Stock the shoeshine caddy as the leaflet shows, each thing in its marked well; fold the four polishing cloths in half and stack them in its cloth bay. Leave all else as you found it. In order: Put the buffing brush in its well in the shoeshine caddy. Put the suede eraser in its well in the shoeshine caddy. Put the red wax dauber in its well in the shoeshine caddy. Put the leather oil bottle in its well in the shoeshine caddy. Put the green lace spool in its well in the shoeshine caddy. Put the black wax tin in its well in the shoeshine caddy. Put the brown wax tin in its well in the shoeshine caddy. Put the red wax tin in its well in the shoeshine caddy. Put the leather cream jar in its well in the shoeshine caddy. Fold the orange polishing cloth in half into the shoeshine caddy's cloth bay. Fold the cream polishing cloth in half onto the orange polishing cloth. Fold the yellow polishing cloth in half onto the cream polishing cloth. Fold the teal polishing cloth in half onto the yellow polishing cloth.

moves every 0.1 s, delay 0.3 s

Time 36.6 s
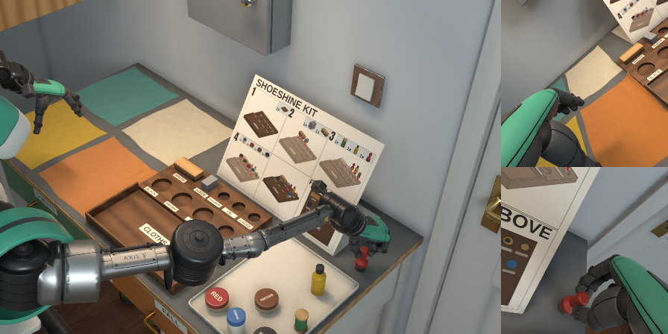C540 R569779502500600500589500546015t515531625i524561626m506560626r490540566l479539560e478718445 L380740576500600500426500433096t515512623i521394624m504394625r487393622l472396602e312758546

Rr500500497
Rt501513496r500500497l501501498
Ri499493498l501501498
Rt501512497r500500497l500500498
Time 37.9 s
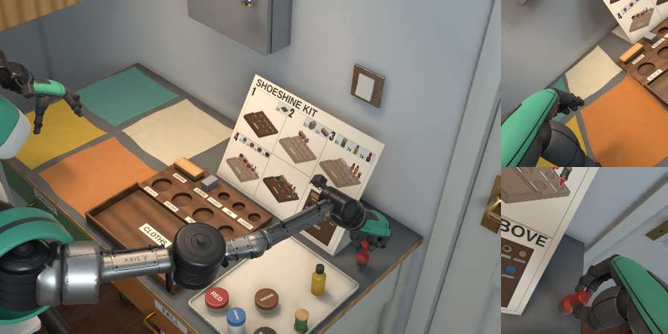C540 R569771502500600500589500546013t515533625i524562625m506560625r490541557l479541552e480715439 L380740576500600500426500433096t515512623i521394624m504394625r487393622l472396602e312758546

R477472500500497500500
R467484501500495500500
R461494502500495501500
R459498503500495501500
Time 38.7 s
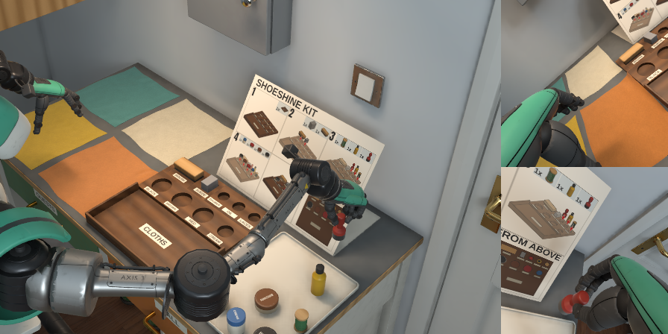C540 R551752503501600500585499552013t515533625i524562625m506560625r490542556l478542551e483710418 L380740576500600500426500433096t515512623i521394624m504394625r487393622l472396602e312758546

R468501527501496500500
R469502528501497500500
R470501528500497500500
R470501528500497500500
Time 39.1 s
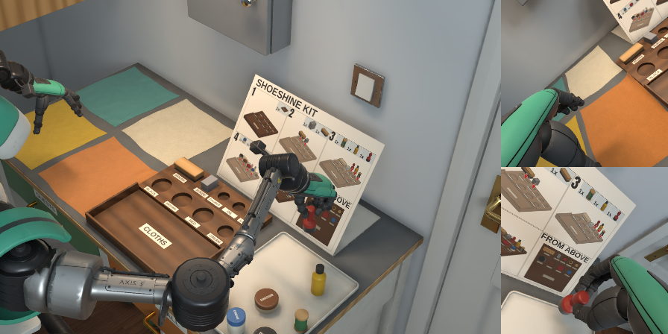C540 R535753510502600500581499558013t515533625i524562625m506560625r490542556l478542551e483710416 L380740576500600500426500433096t515512623i521394624m504394625r487393622l472396602e312758546

R470501529501496500500e499499518
R471501528501496500500
R471501528501497499500
R470502528501497499500
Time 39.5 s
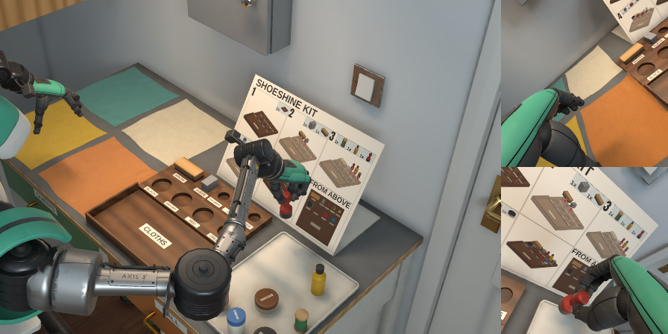C540 R522754522502600501578498562013t515533625i524562625m506560625r490542556l478542551e483712423 L380740576500600500426500433096t515512623i521394624m504394625r487393622l472396602e312758546

R470501528500497499500
R470501528500497500500m499495498r500501500
R470501528501497500500e495499524
R470501528501497499500e494498524
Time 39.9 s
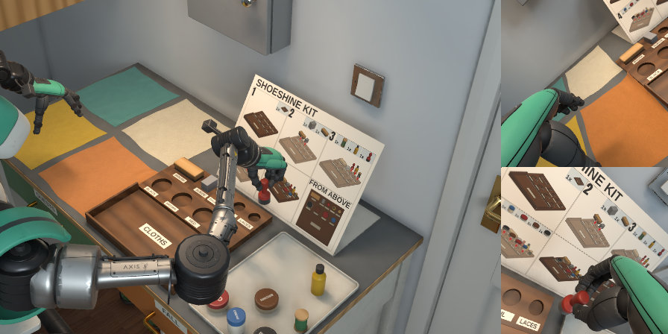C540 R509754534503600502575496566013t515533625i524562625m506560625r490542556l478542551e482712431 L380740576500600500426500433096t515512623i521394624m504394625r487393622l472396602e312758546

R471502527501497499500e492500525
R471504527501497499500e490502525
R475512524501497499500e490506522
R481524518e492511516
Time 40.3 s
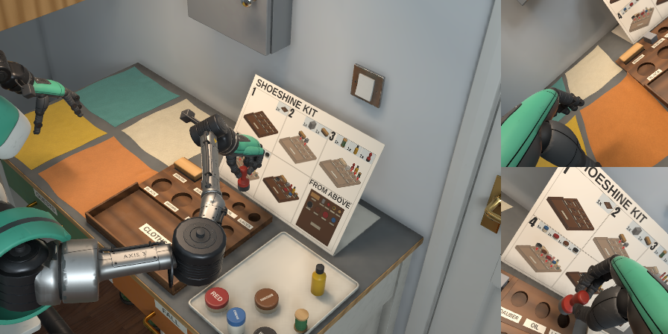C540 R496755547503600503572496569012t515533624i524562625m506560625r490543556l478542551e480712442 L380740576500600500426500433096t515512623i521394624m504394625r487393622l472396602e312758546

R489531510500499500500e494513509
R495532504
R499525501
R500518499
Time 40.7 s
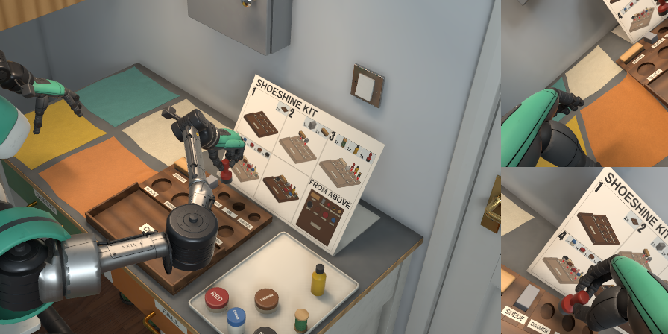C540 R486761557505600504569494572012t515533624i524562625m506560625r490543556l478542551e476715452 L380740576500600500426500433096t515512623i521394624m504394625r487393622l472396602e312758546

R500509499
hold
hold
hold
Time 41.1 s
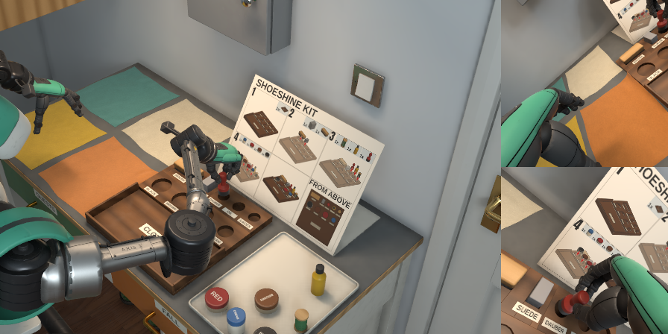C540 R484772558504600504569494572012t515533624i524562625m506560625r490543556l478542551e474720453 L380740576500600500426500433096t515512623i521394624m504394625r487393622l472396602e312758546

R500501500
R500502499
R500503499
R500504499
R500504500i498492498
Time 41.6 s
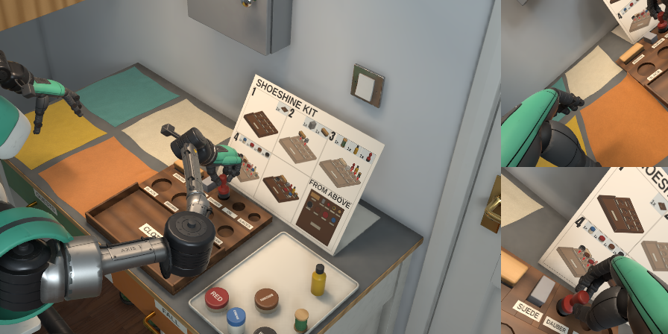C540 R484773558504600504569494572012t515533624i524562625m506560625r490543556l478542551e474720453 L380740576500600500426500433096t515512623i521394624m504394625r487393622l472396602e312758546

R500504500
R500504500
R500504500
R500503500
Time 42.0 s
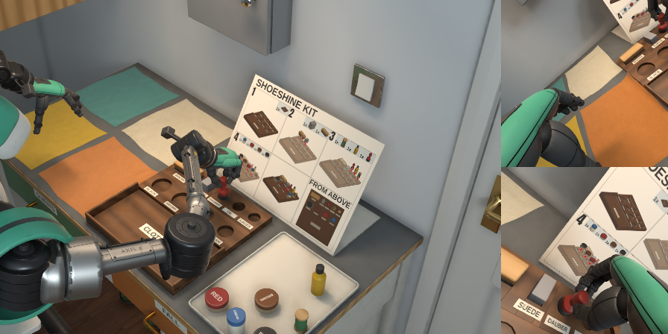C540 R485775558504600504569494572013t515533624i524562625m506560625r490543556l478542551e474721452 L380740576500600500426500433096t515512623i521394624m504394625r487393622l472396602e312758546

R500503499
R500503499
R500504500
hold
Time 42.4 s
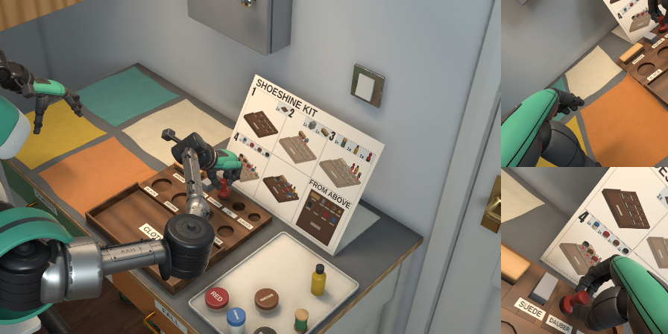C540 R485777558504600504569494572013t515533624i523562626m505560625r490543556l478542551e473722453 L380740576500600500426500433096t515512623i521394624m504394625r487393622l472396602e312758546

R500500500
hold
R500500500t501512496i499492497m501496499
hold
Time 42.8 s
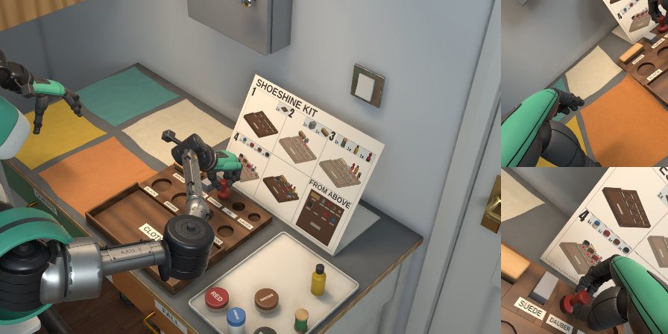C540 R485777558505600504569494572012t515534624i523562626m505560625r490543556l478542551e473722453 L380740576500600500426500433096t515512623i521394624m504394625r487393622l472396602e312758546

hold
hold
Rt501510497i499493498
R499500500t500504499i499497499m500498499
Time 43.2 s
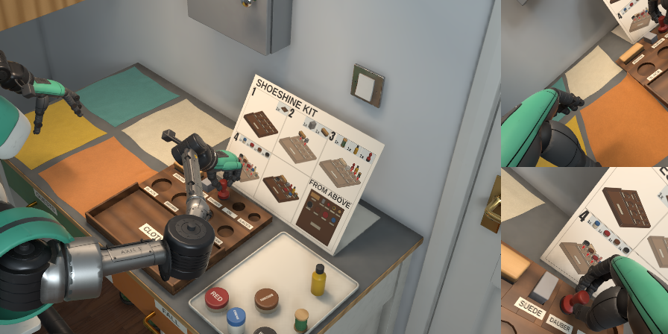C540 R485777558504600504569494572013t515533624i524562625m506560626r490543556l478542551e473722453 L380740576500600500426500433096t515512623i521394624m504394625r487393622l472396602e312758546

Rt500499500i500501500m500501500
Rt500499500
Rt500498500i500502500m500502500
Rt500498500i500502500m500503500
Rt500495500i500505500m500506500
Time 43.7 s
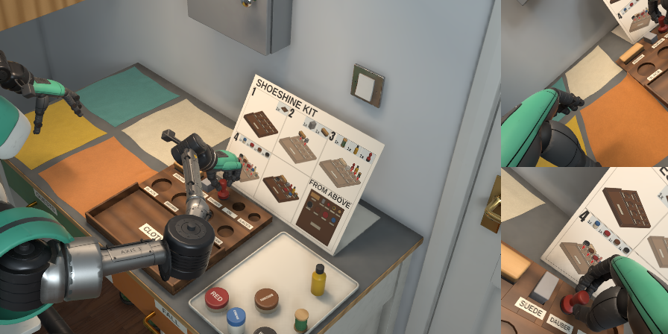C540 R485777558504600504569494572014t515532624i524562625m506561625r490543556l478542551e473722453 L380740576500600500426500433096t515512623i521394624m504394625r487393622l472396602e312758546

Rt500491500i500510500m500510500r500500503l500500503
Rt500491500i500508500m500509500r500499504l500499504
Rr500498507l501497506
Rl501498503
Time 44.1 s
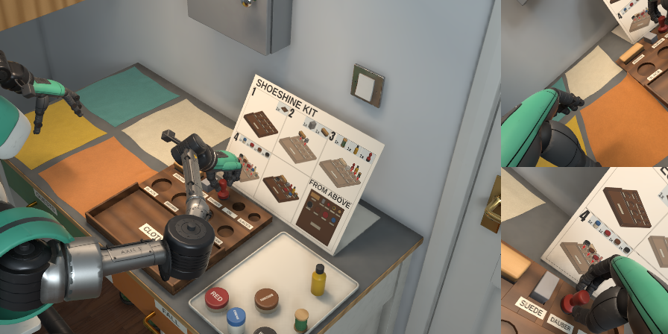C540 R484777558504600504569494572020t515530624i524566625m506564626r490543556l478542551e473722453 L380740576500600500426500433096t515512623i521394624m504394625r487393622l472396602e312758546

Rr500500503
Rr500500502l500500502
Rr500500502
hold
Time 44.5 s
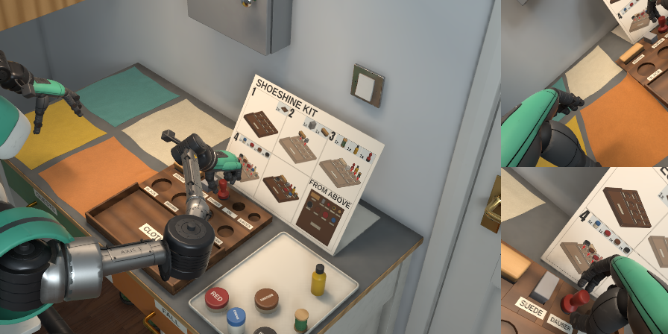C540 R484777558504600504569494572037t515521624i524573625m507573626r490541563l478540556e473722453 L380740576500600500426500433096t515512623i521394624m504394625r487393622l472396602e312758546

Rl501500501
Rr500499501
Rt500499500i500501500m500501500
R500497500t500493500i500507500m500507500l500499501
R500493500t500490500i500510500m500510500
R500485500
R500477499
R502469496
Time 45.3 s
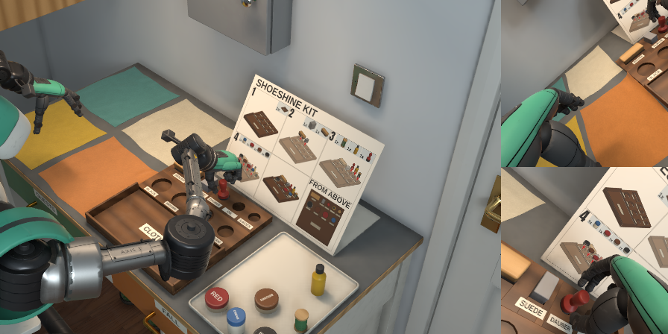C540 R484777558504600504569494572041t515519624i524575625m507575626r490540566l479540559e473722453 L380740576500600500426500433096t515512623i521394624m504394625r487393622l472396602e312758546

R506464492
R513470483
R521481474500500501500e512490474
R525492468499501501500e512493469
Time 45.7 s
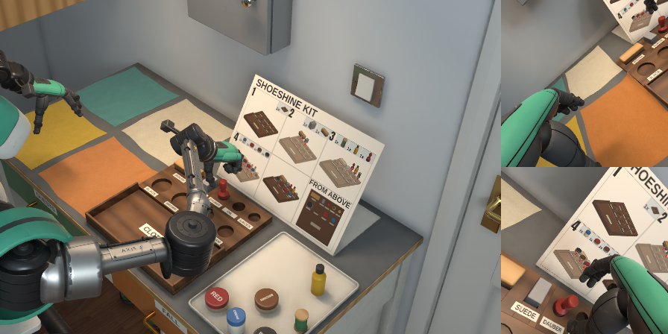C540 R485768557505600504569494572057t515511624i524583625m507583626r490540566l478539560e475719452 L380740576500600500426500433096t515512623i521394624m504394625r487393622l472396602e312758546

R527497466499501501500e510496468
R527499465499501501500
R526498465
R526499465499501501500
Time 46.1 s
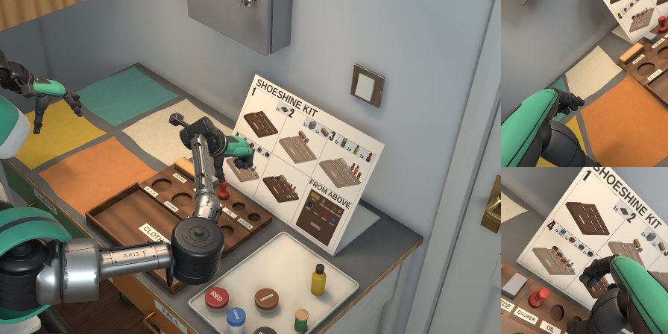C540 R494759545504600503570495572058t515511624i524583625m507583626r490540566l478539560e480715438 L380740576500600500426500433096t515512623i521394624m504394625r487393622l472396602e312758546

R527499466
R527498466
R527499465499501501500e501495470
R527499465e500494472
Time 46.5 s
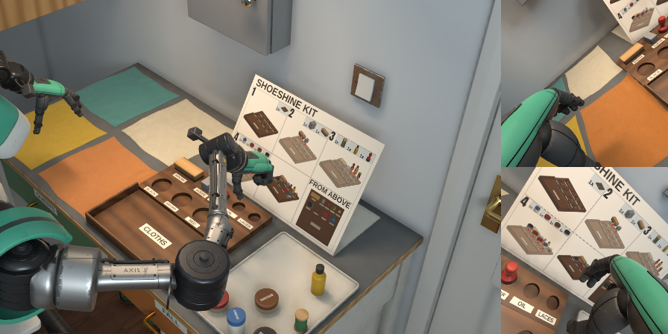C540 R504758532503600503571496571058t515511624i524583625m507583626r490540566l478539560e482714427 L380740576500600500426500433096t515512623i521394624m504394625r487393622l472396602e312758546

R527498466e499496475
R526498466499501500500e497497475
R526499466499502501500e496498476
R527499466e496496478
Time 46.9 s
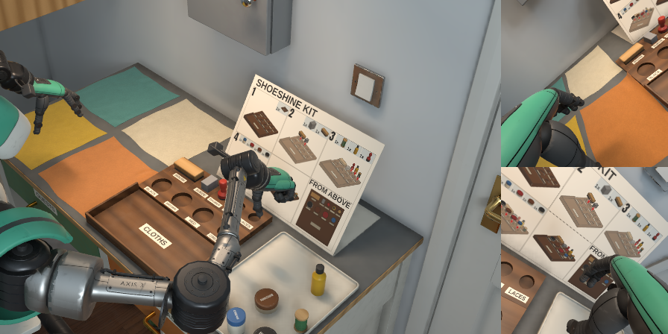C540 R517758515502600502571497570058t515511624i524583625m507583626r490540566l478539560e482713411 L380740576500600500426500433096t515512623i521394624m504394625r487393622l472396602e312758546

R527499465
R527498465499501500500
R526500466
R524509469500501501500
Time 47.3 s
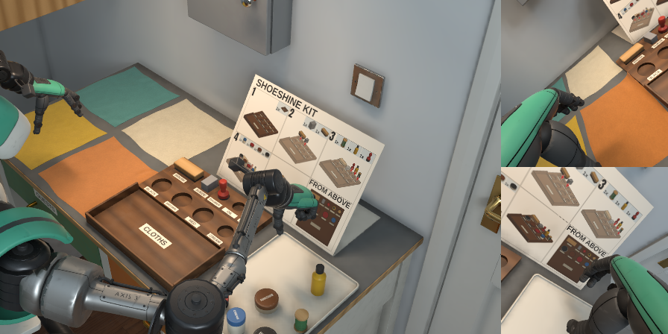C540 R527757502501600501572499569058t515511624i524583625m507583626r490540566l478539560e481712404 L380740576500600500426500433096t515512623i521394624m504394625r487393622l472396602e312758546

R520519474500501501500
R513531484
R505538494
R501537499
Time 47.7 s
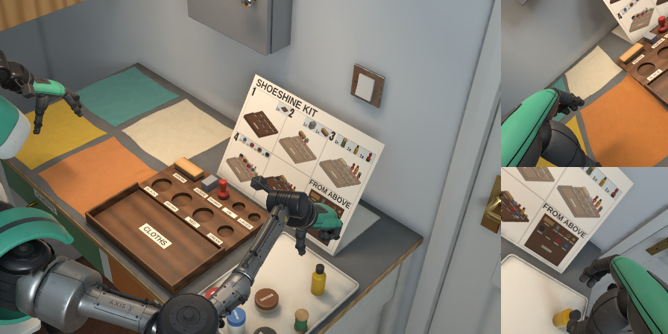C540 R539758488500600501573499568058t515511624i524583625m507583626r490540566l478539560e479711397 L380740576500600500426500433096t515512623i521394624m504394625r487393622l472396602e312758546

R500530500
R499521500
R499513500
R500506500
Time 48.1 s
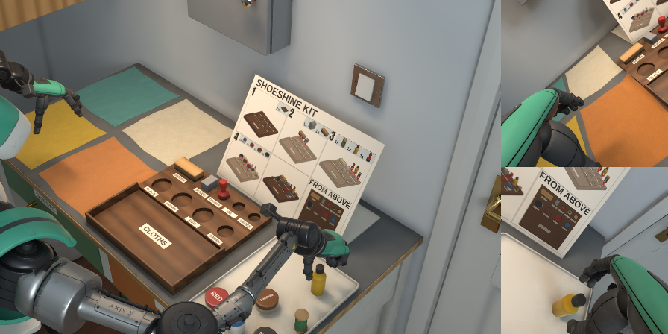C540 R542773484500600500574500568058t515511624i524583625m507583626r490540566l478539560e478715396 L380740576500600500426500433096t515512623i521394624m504394625r487393622l472396602e312758546

hold
hold
R499499500t500503500i500498500m500498500
R499499499t500506500i500495500m500495500
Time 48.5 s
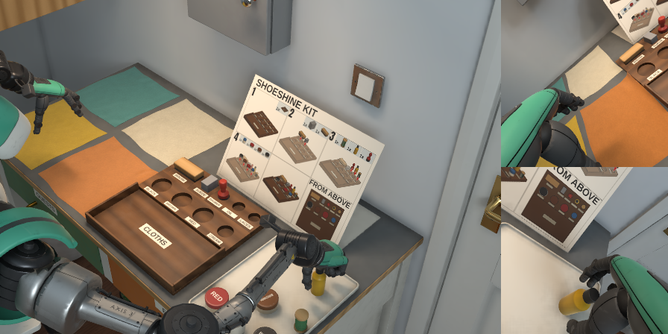C540 R542780484500600500574500568058t515511624i524583625m507583626r490540566l478539560e478717397 L380740576500600500426500433096t515512623i521394624m504394625r487393622l472396602e312758546

R499499499m500495500
Rt500505500i500495500m500494500
Rt500504500i500495500m500494500
Rt500504500i500495500m500494500
Rt500504500i500495500m500494500
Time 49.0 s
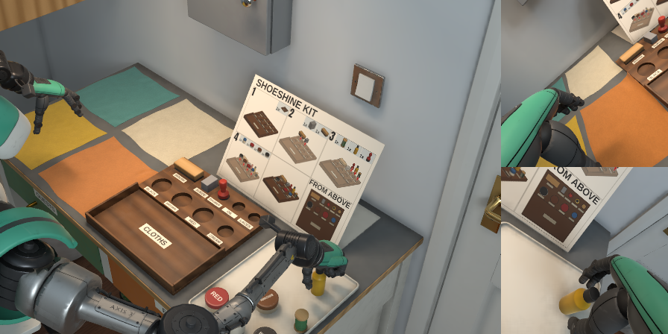C540 R542780483500600500574500568049t515515624i524580625m507579626r490540566l478539560e478717396 L380740576500600500426500433096t515512623i521394624m504394625r487393622l472396602e312758546

Rt500504500i500495500m500494500
Rt500504500i500495500m500494500
Rt500504500i500495500m500494500
Rt500505500i500495500m500494500
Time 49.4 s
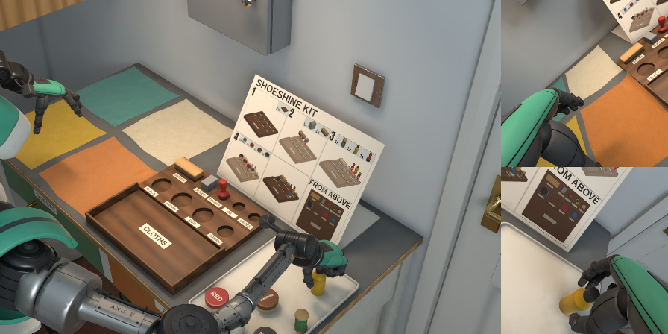C540 R542780483500600500574500568038t515520625i524574625m506572626r490540566l478539560e478717396 L380740576500600500426500433096t515512623i521394624m504394625r487393622l472396602e312758546

Rt500505500i500495500m500494500
Rt500500499i500494500m500499499
Rt500504499i500498499m500497498
Rt501511498i499497499m500494498r500500498l500501499
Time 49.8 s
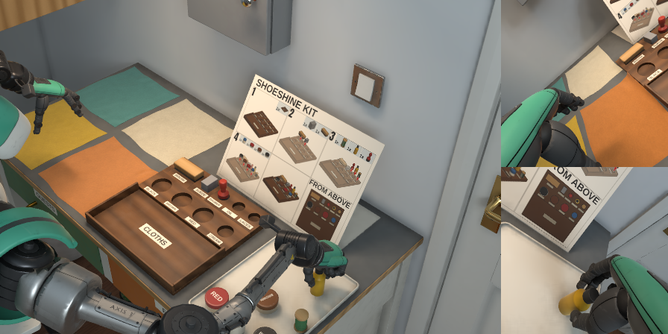C540 R542780483500600500574500568028t515524625i524568626m507566626r490540566l478539560e478717396 L380740576500600500426500433096t515512623i521394624m504394625r487393622l472396602e312758546

Rt501516497i499496499m499493498r500500497l501500497
Ri499495499l501501497
Ri499494498r500500497
Rm500493497r500500497l501501498
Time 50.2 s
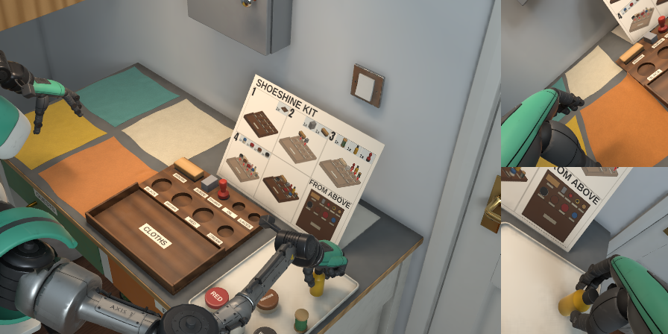C540 R542780483500600500574500568026t515524624i524565625m507564625r490540566l478539559e478717396 L380740576500600500426500433096t515512623i521394624m504394625r487393622l472396602e312758546

R500498500l500500498
R500494500r500500497l500500498
R500487500e501493499
R500479500r500501497l500501498
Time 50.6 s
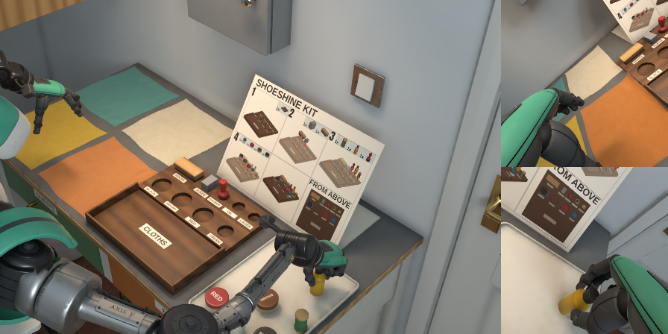C540 R542780483500600500574500568025t515525625i524566625m506564626r490540562l479540556e478717396 L380740576500600500426500433096t515512623i521394624m504394625r487393622l472396602e312758546

R498471502
R494468507
R490471514r500501498l500501498
R483483524500499500500
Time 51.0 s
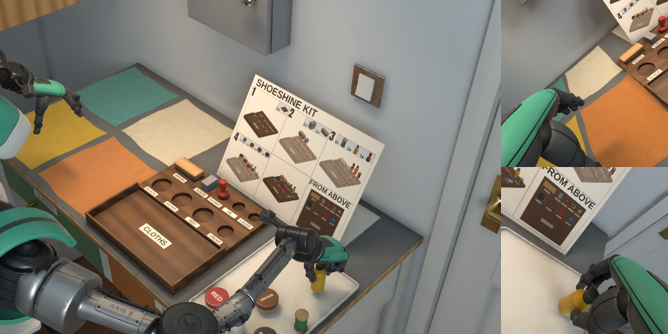C540 R542774483500600500574500568025t515525625i524565625m506564626r490540559l479540554e478715396 L380740576500600500426500433096t515512623i521394624m504394625r487393622l472396602e312758546

R479493530
R477498532499499500500r500502499
R477499532500499500500e505501519
R477500532500499500500e505500521
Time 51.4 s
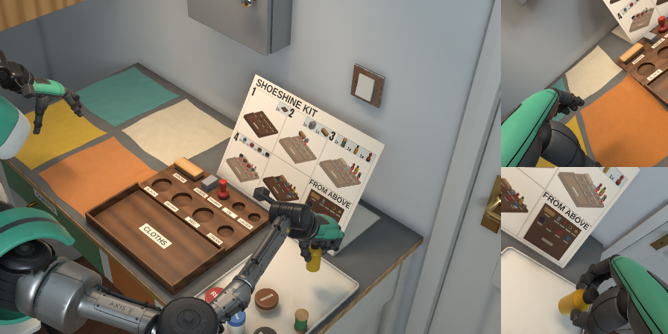C540 R537763489500600501573500568025t515525625i524565625m506564626r490541557l478542551e479713397 L380740576500600500426500433096t515512623i521394624m504394625r487393622l472396602e312758546

R477499532500499500500
R477500532500499500500
R477500532500499500500
R477500532500499500500
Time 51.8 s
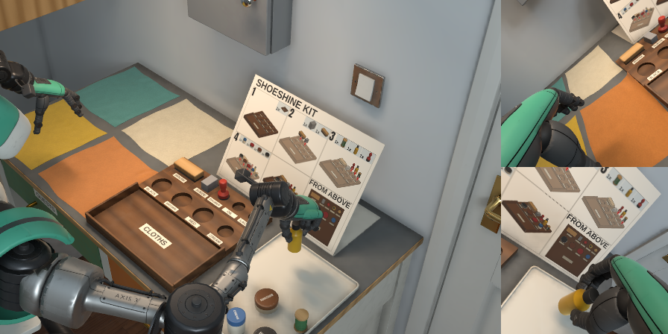C540 R528763503500600500572500569025t515525625i524565625m506564626r490543556l478542551e481713406 L380740576500600500426500433096t515512623i521394624m504394625r487393622l472396602e312758546

R477499532500499500500
R478499532500499500500e500500526
R477499532e499499527
R477499532500499500500e498500528
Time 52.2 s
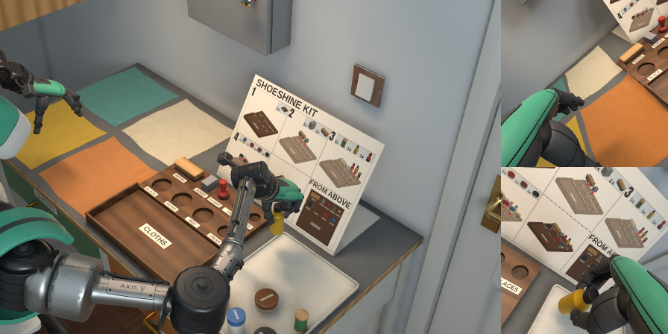C540 R518763517500600500571500570025t515525625i524565625m506564626r490543556l478542551e483715416 L380740576500600500426500433096t515512623i521394624m504394625r487393622l472396602e312758546

R477500531500498500500e497501528
R477500531
R478501531
R478505531
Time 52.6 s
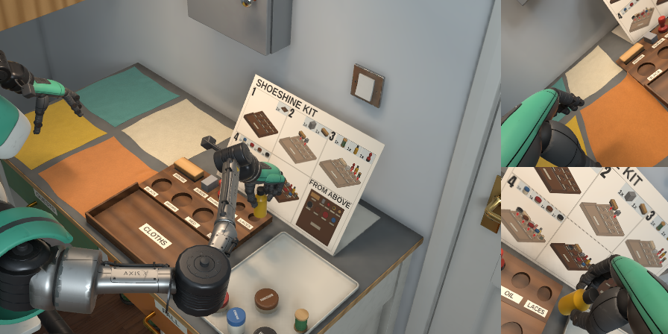C540 R508763531500600500570500571025t515525625i524565625m506564626r490543556l478542551e482715428 L380740576500600500426500433096t515512623i521394624m504394625r487393622l472396602e312758546

R481511526501499500500
R489520515t499514497m500493498
R496523505t499515496i499493499
R499518500
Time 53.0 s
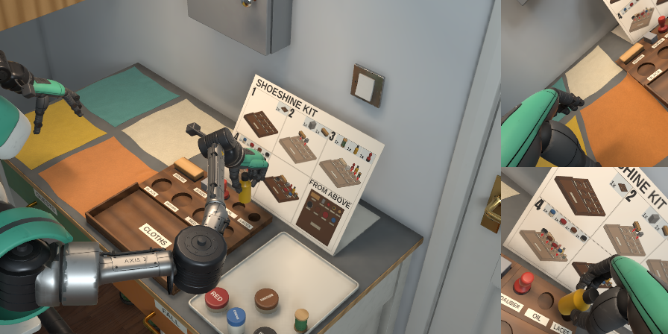C540 R498764545500600499570501572025t515525625i524565625m506564626r490543556l478542551e479717441 L380740576500600500426500433096t515512623i521394624m504394625r487393622l472396602e312758546

R500510500t501515496i499493498m500492497
hold
hold
hold
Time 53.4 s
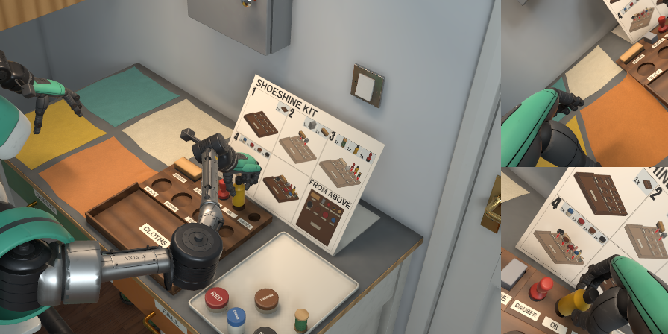C540 R495773549500600500569500572025t514525624i524565626m506565626r490543556l478542551e477720445 L380740576500600500426500433096t515512623i521394624m504394625r487393622l472396602e312758546

hold
R500500499
R500502499e500497500
R500503499
R500503499
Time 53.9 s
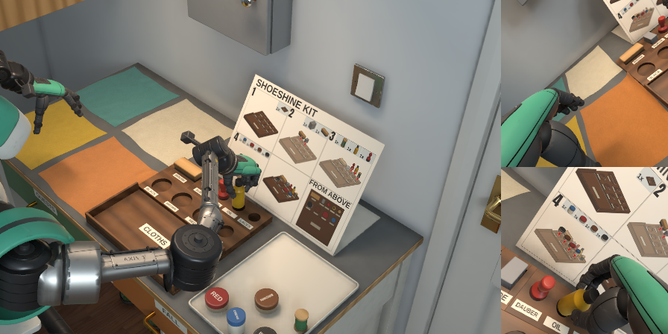C540 R495774549500600500569500572025t514525624i524565625m507564626r490543556l478542551e477721445 L380740576500600500426500433096t515512623i521394624m504394625r487393622l472396602e312758546

R500505499499500500500
R501504500
R500503500
R499504500
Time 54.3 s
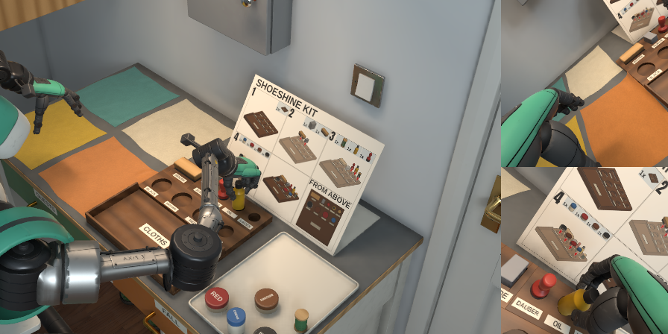C540 R495775548500600500569500572025t514525624i524565625m507564626r490543556l478542551e477721445 L380740576500600500426500433096t515512623i521394624m504394625r487393622l472396602e312758546

R499504500t503515496
R500504500
R500504500
R500504500t501513497i499494498m500493497
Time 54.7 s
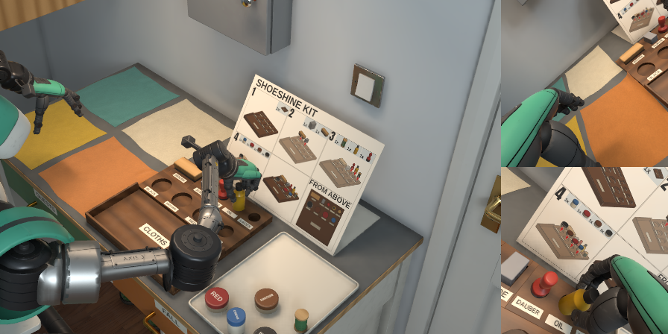C540 R495777548500600500569500572025t514525624i524565625m507564626r490543556l478542551e477721445 L380740576500600500426500433096t515512623i521394624m504394625r487393622l472396602e312758546

R499503499
Rt500514497
Rt500516496i499493498m499492497
Rt501518495i499492498m499491497
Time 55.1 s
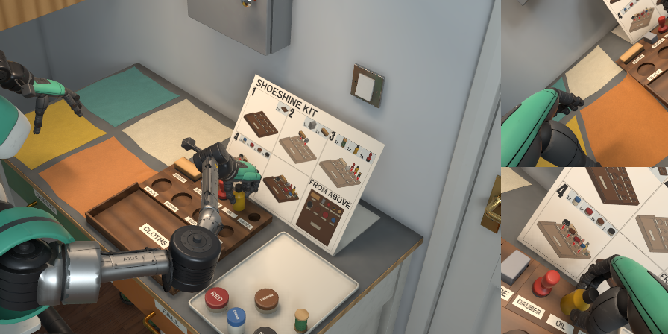C540 R495779549500600500569500572025t516525624i524565625m507564626r490543556l478542551e477722445 L380740576500600500426500433096t515512623i521394624m504394625r487393622l472396602e312758546

R500502500i499491498
R500500500
hold
hold
hold
R500500500
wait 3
Rt500515496i498493498m500493497
Rt500506499i499497499m500497499
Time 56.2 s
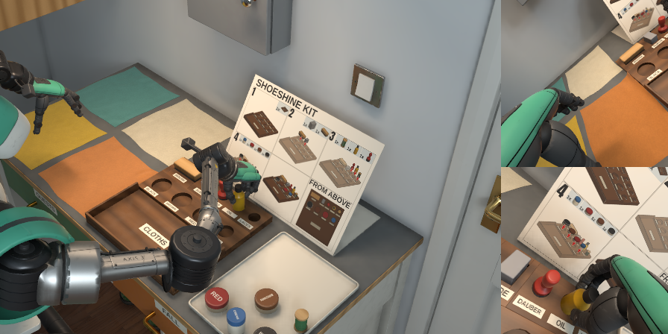C540 R495779549500600500569500572024t515525624i524565625m506564626r490543556l478542551e477722445 L380740576500600500426500433096t515512623i521394624m504394625r487393622l472396602e312758546

Rt500499500i500501500m500501500
Rt500499500m500501500
Rt500499500i500502500m500502500
Rt500498500i500502500m500502500
Rt500495500i500506500m500506500r500499501l500500501
Rt500490500i500510500m500512500r500498504l501498503
Rt500492500i500510500m500512500l501497504
Rr500499507l500499503
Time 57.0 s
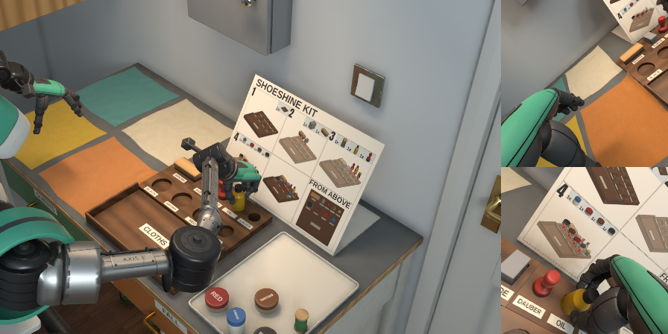C540 R495779549500600500569500572029t515523625i524568625m506566626r490543556l478542551e477722445 L380740576500600500426500433096t515512623i521394624m504394625r487393622l472396602e312758546

Rt500499500r500499505l500500502
Rr500499504l500500502
hold
Rr500500502l500500502
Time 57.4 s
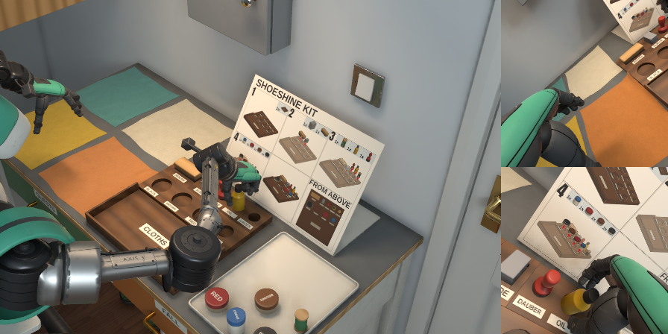C540 R495779549500600500569500572050t515514625i524579625m506579626r490541562l478540555e477722445 L380740576500600500426500433096t515512623i521394624m504394625r487393622l472396602e312758546

hold
Rl500500502
hold
R500499500t500499500i500501500m500501500l501500502
R500497499
R500494499
R500487499
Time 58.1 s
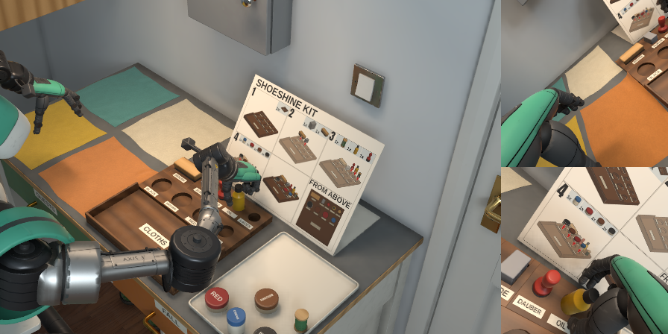C540 R495779549500600500569500572050t515514625i524579625m506580626r490540566l478539558e477722445 L380740576500600500426500433096t515512623i521394624m504394625r487393622l472396602e312758546

R500478500
R500468500
R501461498
R504464488
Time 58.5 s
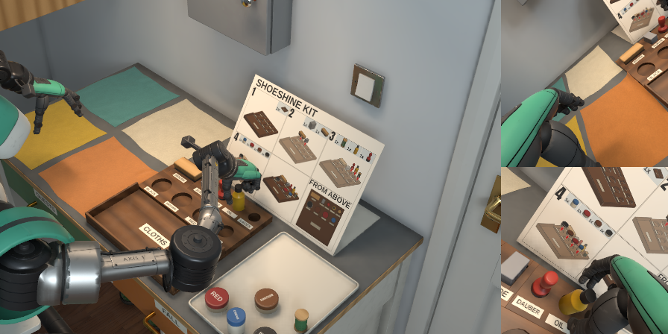C540 R495776548500600500569500572052t515513625i524580625m506580626r490540566l479539560e477721445 L380740576500600500426500433096t515512623i521394624m504394625r487393622l472396602e312758546

R509472477e509487478
R513485467500501500500e510491469
R515496462
R515502460
